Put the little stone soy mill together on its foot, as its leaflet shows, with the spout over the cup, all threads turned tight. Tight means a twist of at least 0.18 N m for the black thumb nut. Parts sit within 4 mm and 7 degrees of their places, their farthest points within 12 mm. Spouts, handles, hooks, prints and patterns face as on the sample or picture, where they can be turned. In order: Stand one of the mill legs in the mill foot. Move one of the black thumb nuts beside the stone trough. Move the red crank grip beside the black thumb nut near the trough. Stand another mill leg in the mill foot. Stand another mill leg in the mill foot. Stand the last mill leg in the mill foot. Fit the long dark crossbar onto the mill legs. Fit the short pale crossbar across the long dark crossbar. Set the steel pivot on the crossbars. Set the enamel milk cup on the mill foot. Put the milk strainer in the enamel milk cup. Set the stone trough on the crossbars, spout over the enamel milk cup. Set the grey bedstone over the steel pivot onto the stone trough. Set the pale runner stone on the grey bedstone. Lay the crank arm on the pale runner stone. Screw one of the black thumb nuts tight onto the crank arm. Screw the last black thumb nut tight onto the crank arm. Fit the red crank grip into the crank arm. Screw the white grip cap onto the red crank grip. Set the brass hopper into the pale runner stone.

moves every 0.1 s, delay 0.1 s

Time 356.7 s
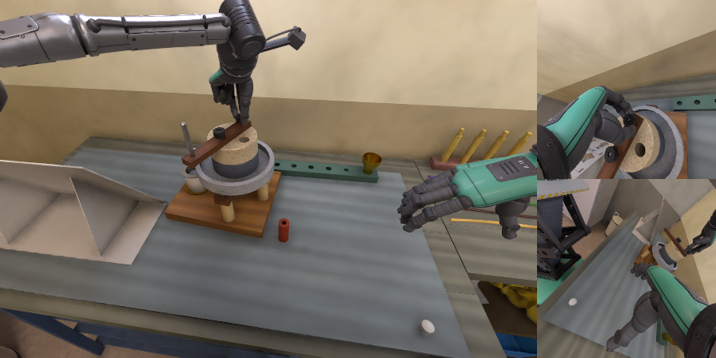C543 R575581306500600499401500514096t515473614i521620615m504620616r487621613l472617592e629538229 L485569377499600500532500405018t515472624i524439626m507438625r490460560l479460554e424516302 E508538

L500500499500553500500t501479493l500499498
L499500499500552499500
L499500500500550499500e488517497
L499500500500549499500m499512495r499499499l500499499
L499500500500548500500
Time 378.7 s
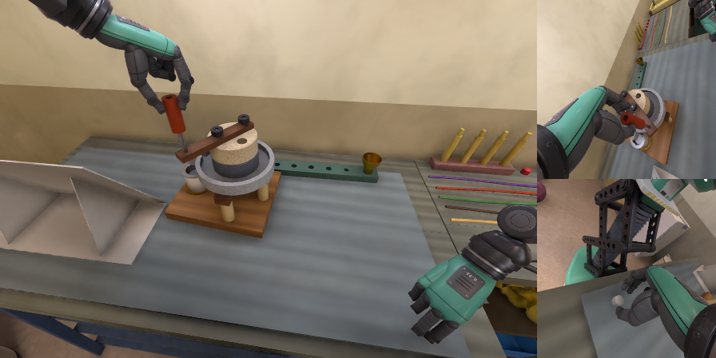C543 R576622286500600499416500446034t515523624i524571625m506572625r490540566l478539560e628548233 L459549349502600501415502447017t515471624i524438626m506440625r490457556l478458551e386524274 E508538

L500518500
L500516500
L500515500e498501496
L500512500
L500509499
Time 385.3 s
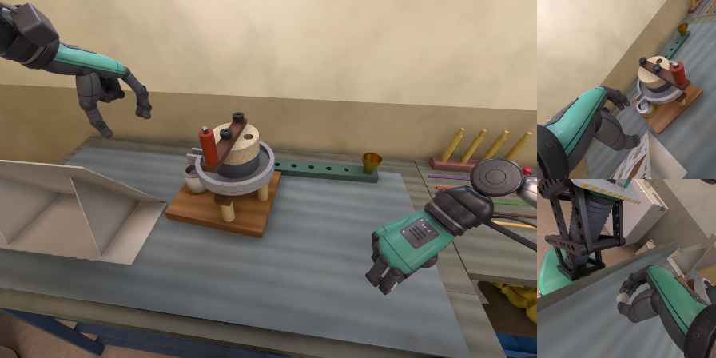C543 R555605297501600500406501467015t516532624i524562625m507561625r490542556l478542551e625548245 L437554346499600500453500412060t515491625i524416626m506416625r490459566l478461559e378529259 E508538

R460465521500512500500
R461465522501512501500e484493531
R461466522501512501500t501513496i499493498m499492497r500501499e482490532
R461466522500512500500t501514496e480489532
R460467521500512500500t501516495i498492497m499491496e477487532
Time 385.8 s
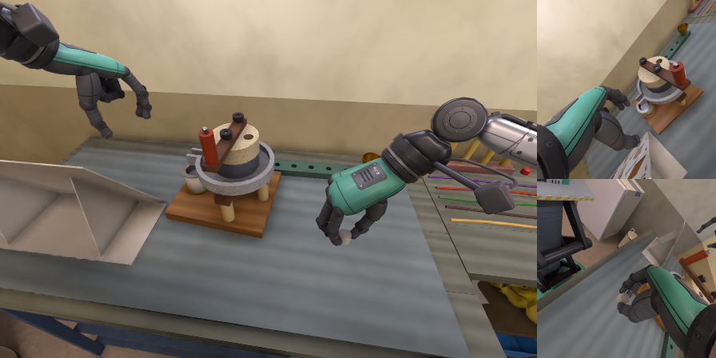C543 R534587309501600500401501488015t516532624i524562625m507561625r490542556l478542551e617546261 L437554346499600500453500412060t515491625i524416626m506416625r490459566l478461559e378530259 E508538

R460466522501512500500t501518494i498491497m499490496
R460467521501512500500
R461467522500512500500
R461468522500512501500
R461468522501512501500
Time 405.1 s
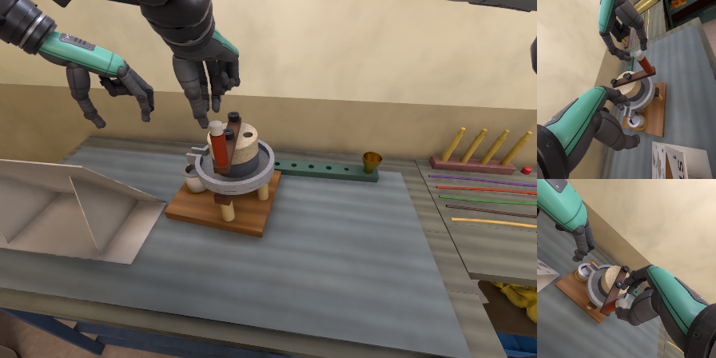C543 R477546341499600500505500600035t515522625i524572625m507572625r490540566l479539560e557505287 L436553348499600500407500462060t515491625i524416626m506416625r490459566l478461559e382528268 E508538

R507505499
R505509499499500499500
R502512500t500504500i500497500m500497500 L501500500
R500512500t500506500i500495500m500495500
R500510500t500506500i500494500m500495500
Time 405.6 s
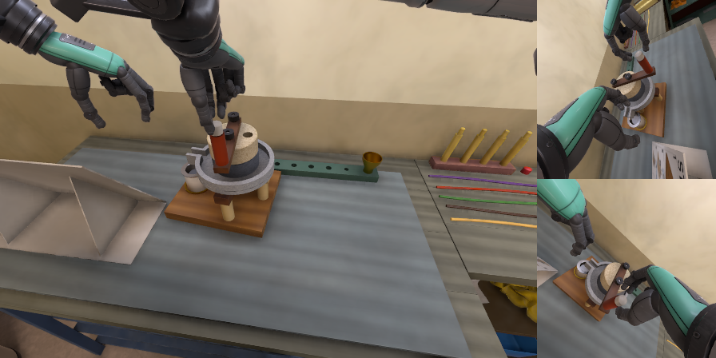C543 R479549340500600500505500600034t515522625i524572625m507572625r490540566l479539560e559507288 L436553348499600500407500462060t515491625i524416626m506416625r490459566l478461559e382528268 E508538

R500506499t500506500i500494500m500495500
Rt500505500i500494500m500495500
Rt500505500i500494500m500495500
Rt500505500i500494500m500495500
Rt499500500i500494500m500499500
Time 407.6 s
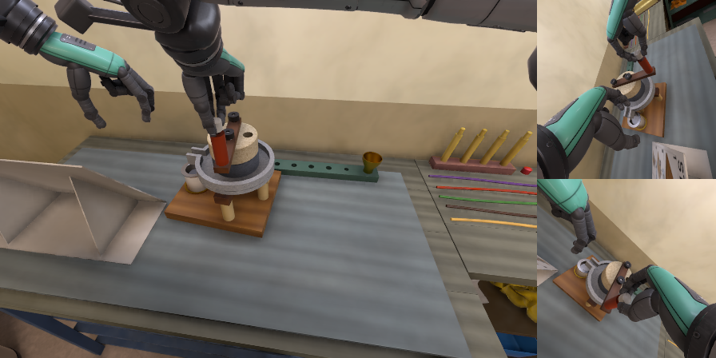C543 R479551340500600500506500600015t515532625i523560625m507563625r490541561l478540555e559508288 L436554348499600500407500462060t515491625i524416626m506416625r490459566l478461559e382528268 E508538

R501498500t501514496i499494499m499493498r500501498l500501498 L512502507499503500500
R500497500t501515495i499493498r500501497 L523503513500506500500i500504500m500505500e513493519
R500496501l501501498 L531503519500508500500i499501500m500501500e517492526
R501496500m500492497r500501497l500501498 L538504523500510500500t500493499i499504499m500504499r500500498l501500499e525492533
R501497500t501514496 L542506525500511499500t500499500i500501500m500501500r500501500l501500500e530494536
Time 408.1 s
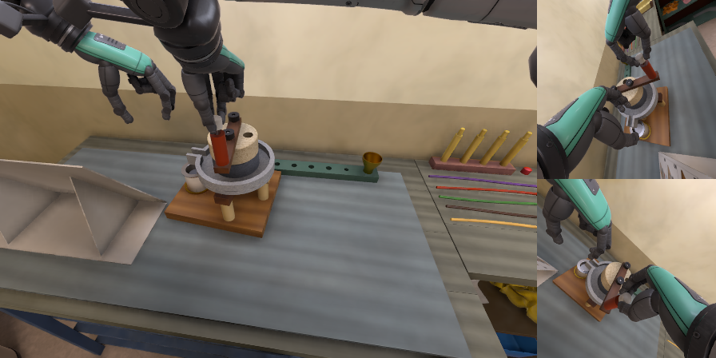C543 R479550341500600500506500600013t515534624i524560625m506563626r490542558l478541553e559507288 L446555354500600499404499471051t515486625i524420626m506421625r490459566l478461559e387526276 E508538

L544506527501511500500t500494499i500504499m500504499r500500499l501500499
Rl500500499 L544506527501510500500t500502500i500499500m500499500r500500501l500500501
R500499500 L543507526500510500500
L541508524500510500500i500499500
L536509521501509500500
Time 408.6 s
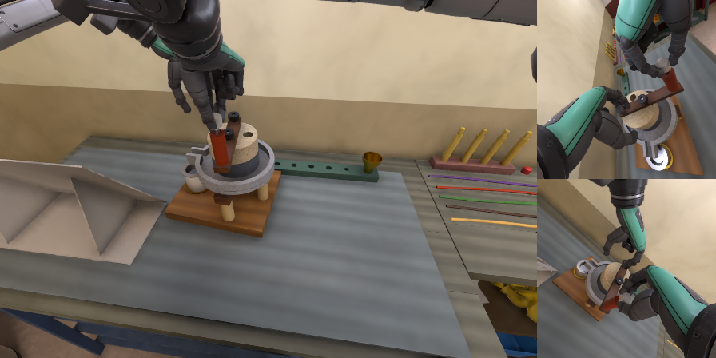C543 R479550340500600500505500600013t515533624i524560625m506563626r490543556l478542551e559507288 L469559368500600499400500491047t515484624i523422625m506423625r490459566l479461560e406524295 E508538

L529510517501508500500
L520508512501505499500
L512506507500503500500
L505503503
L502501501
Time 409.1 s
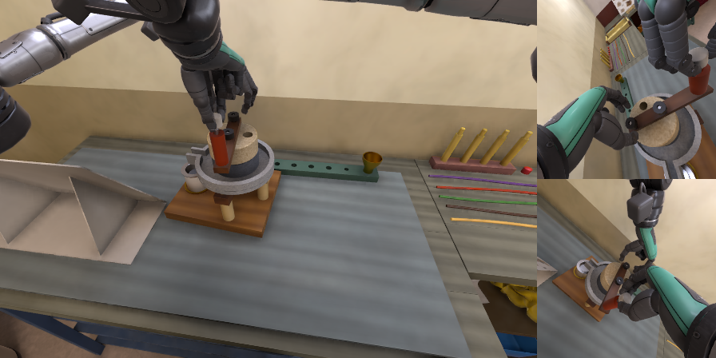C543 R479550340500600500506500600013t515533624i524560625m506563626r490543556l478542551e559507288 L480563375500600499400500501047t515484624i523422625m506422625r490459566l479461560e424526304 E508538

hold
hold
hold
R500500498502500500500e500495498 L500503500501500499500e497498499
R500501497503500500500 L500508500
R499501497 L500512500501500500500
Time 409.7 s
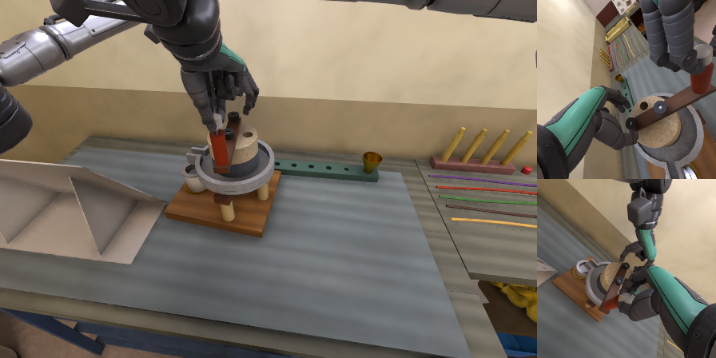C543 R479550340500600500506499600013t515533624i524560625m506563626r490543556l478542551e559506288 L481564375500600499400500501047t515484624i523422625m506422625r490459566l479461560e424525304 E508538

R500501499501500500500 L500515500
R500502500 L500515500
R500504500 L500513500t500497500i500502500m500502500
R500505500 L500508500t500498500i500501500m500501500
R500504499 L500505499t500493500i500503500m500503500r500500498l500500499
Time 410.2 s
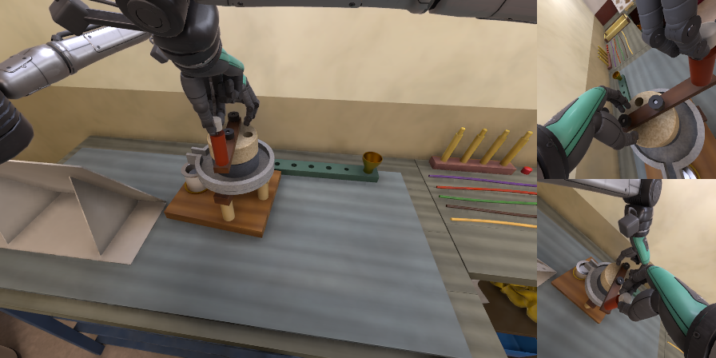C543 R479551340500600503505497600013t515533624i524560625m506563626r490543556l478542551e559506287 L481571376500600500400500501047t515484624i523422625m506422625r490459566l479461560e423528304 E508538

R500503499 L500502499t500497500i500504500m500503500r500501500l500501500
R500503500 L500501500t500496500i500502500m500502500
Lt500501500r500500501
Lt500497500i500501500m500501500l501500500
Lt500492499i500504500m500504500r500499498l501499498
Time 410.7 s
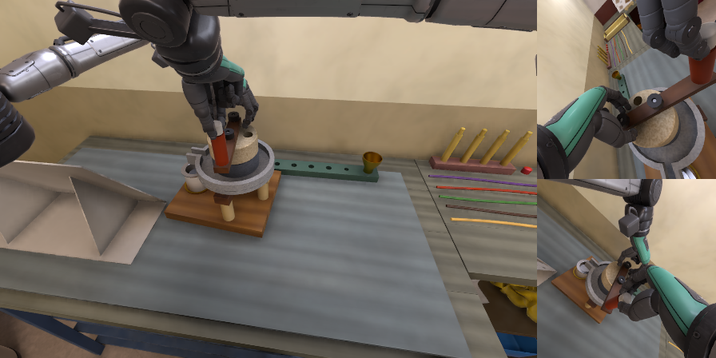C543 R479553340500600503505497600013t515533624i524560625m506562626r490543556l478542551e559507288 L481572376500600500400500501039t515479624i523426625m506426625r490460566l478461560e423529304 E508538

Lt500499500i500500501m500501500r500500499l500499500
Lt500503500i500500501r500500501
Li500499500r500500501l500500501
hold
hold
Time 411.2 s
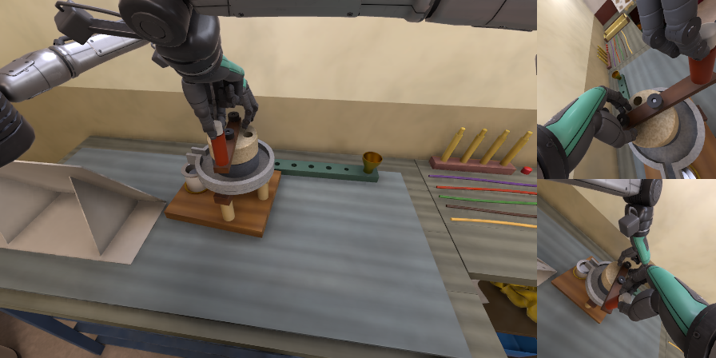C543 R479553340500600503505497600013t515533624i524560625m506562626r490543556l478542551e559507288 L481572376500600500400500501037t515479624i523427625m506427625r490460566l479461560e423529304 E508538

Rt500510497i499495498m500494497 L500501500
Rt500503499i500498499m500498499
R501498500498500500500t500499500i500501500m500501500 L500501500
R501496500497500500500t500499500i500502500m500501500 L500501499
R500496500t500499500i500502500m500502500 L500502499
R500496500t500508498i499496499m500496498r500498510l501497508
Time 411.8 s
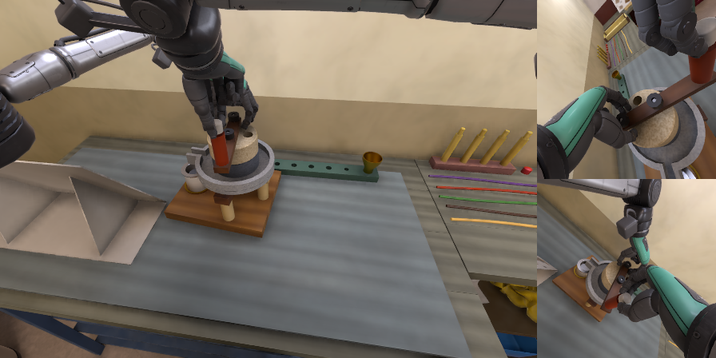C543 R479552340500600500505500600017t515531625i524561625m507564626r490543556l478542551e559507288 L481573376500600500400500501038t515480624i523427625m506427625r490460566l479461560e423529304 E508538

Rt502525491i498488496m499487495r500498507l501498507 L499503500
R500500500t505539481i497480492m499480491r500499503l501499503 L500504500i501499500
Rt506542476i496479490m498478489r500500497l501501498
Rt506541477 L500505500500500500500
Ri496480491r500500497l501501498 Lt501500501
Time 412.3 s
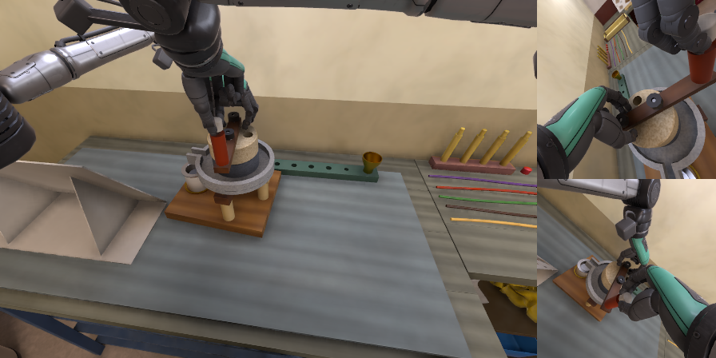C543 R479551340500600500505500600012t515535624i522559625m511563625r490541561l479540555e559507288 L481573376500600501400500501038t515480624i524427625m506427625r490460566l479461560e423530304 E508538

Rr500501497l500501498
Rt508541476l500500498 Li500499501
Rm495477488r500501498l500500498
Li499500500
hold
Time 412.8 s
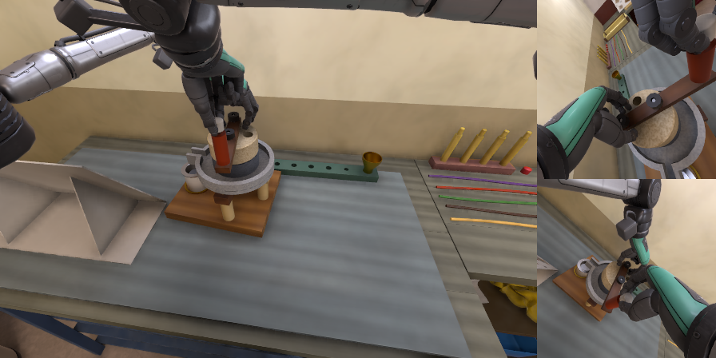C543 R479552340500600500505500600011t514535624i522559624m509563625r490542558l479541552e559507288 L481573376500600501400500501038t515480625i524427626m506427625r490460566l479461560e422529304 E508538

Rt504534481i499485494m500477488r500501498l500501499
Rt501516492i499489496m501493498
Rt502516492i498484494m500501503
Rt498488507i500499501m501509509r500498510l501498509
Rt498490507i501497501m501507508
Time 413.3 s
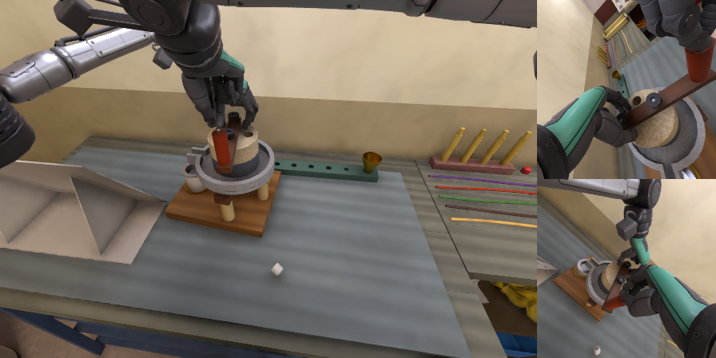C543 R479551340500600500505500600000t517552618i522557625m505545617r490543556l478542551e559507288 L481573376500600501400500501038t515480625i523426625m506427625r490460566l479461560e422529304 E508538

Ri501496500 Li501501500
Rt498494503i500493499m501503503
Rt499504498i498490496m500498499l500500499
Rt501520489i496482492m499491494r500500497l500500497
Rt504533478i494475488m498484490
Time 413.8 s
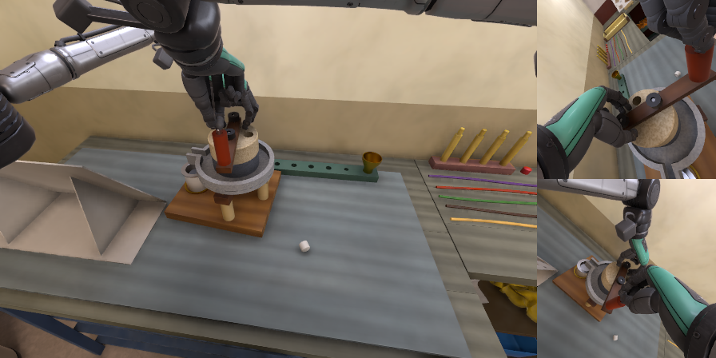C543 R479551340500600500505500600000t517550622i524556626m506546623r490540566l479539559e559507288 L481573376500600501400500501038t515479625i524427625m506427625r490460566l479461560e422529304 E508538

Rt504533477i494476488m498485490r500500497l501500497
Rt504531478m498489493r500500497l501500498 Lt500501499
Rr500500497l501501498 Li499500500
Rt505528480r500500497l500500498
Ri494481490r500500497l500500498 Li499499500
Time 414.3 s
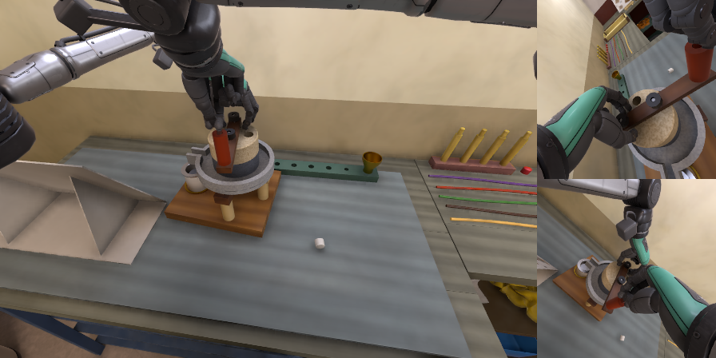C543 R479551340500600500505500600000t516555619i525551624m505540619r490540561l479540555e559507288 L481573376500600501400500501038t515480624i524427625m506427625r490460566l479461560e422530304 E508538

Rt505527482i494482491m499493495l500500498
Rt504519489i496486494m499497498r500501497l500501498
Rt503512494i498490496m499501500l500501498 Lt501493500i500503500m500503500r500500499l500500499
Rt502504499i498495499m499504502r500501497l500501498 Lt501486498i500507499m500506498r500500497l500500497
Rt500495503i498502502m499506503l500501498 Lt502480496i499510498m500509497l501500497
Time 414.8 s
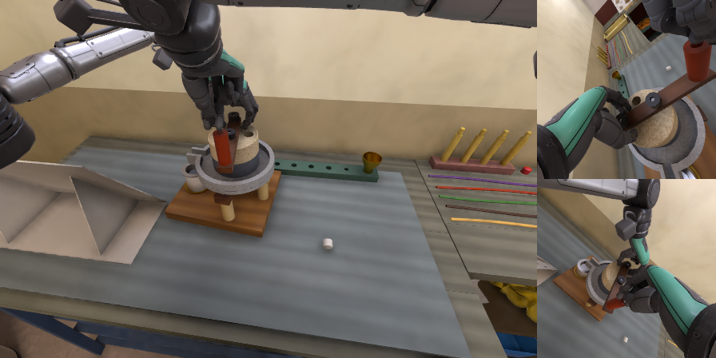C543 R479551340500600500505500600000t516557619i526547623m505542619r491541557l479541552e559507288 L481573376501600501400501502037t515479624i524427625m506428625r490460566l478461559e422530304 E508538

Rt500487505i499504502m501508504r499501498l500501498 Lt501485497i499506499m500505499r500500497
Rr499502500l500501500 Lt500494499i500504500r500500497l501499498
Rr499501502l500500502 Lt500498500i500502500m500501501l501499498
Ri500500501r500500504l501499503 Lt500500501i500501500r500500497l500500498
Rt499489503i501501500l501498503 Lt500501500i500499500m500500501r500500497l500500498
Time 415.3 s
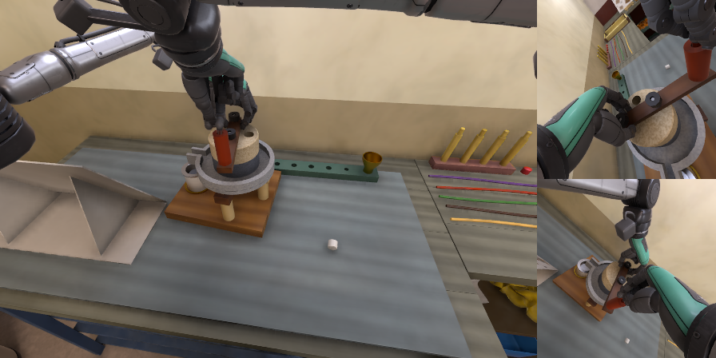C543 R479551340500600500505500600000t516555620i526552626m505544620r490542556l478542551e559507288 L481573376501600501400501501025t515472623i523433625m506432624r490460561l479460555e422530304 E508538

Rt498489503r500499503 Lt500502501r500499498
Rm500507504l500499502 Lr500499500
Rl500500501 Lt500503501i500499501m500499500r500499501l500500501
Ri501502500 Lr500500502l500500502
Rt497490502i503505501m499508504 Lt500504501r500500503l500500503
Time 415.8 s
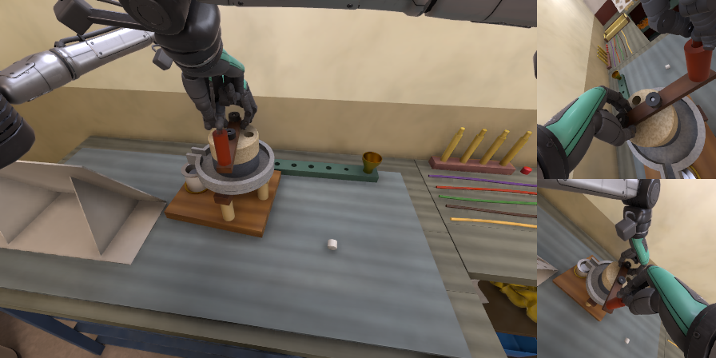C543 R479551340500600500505500600000t516553619i526551626m505543619r490541560l478540555e559507288 L481573376501600501400501501026t515473624i523432625m506431625r490459560l478460554e422530304 E508538

R500499500t497486503i503506501m499512505r500500501l501500501 L499504500m500499500
R500498500i503508502r500500502l500500502 L499502500500500500500r500500502l501501502
R500496500t496479504i502511502m499518506l500500503 L499501500
R500494500t496474504i503516503m499523506r500500502l500500503 L500499500t500501500i501500500m500501500r500501501
R502490499t498477502i501518502m500520502r500500502 L500498500t500504500i500496500m500497500l500500501
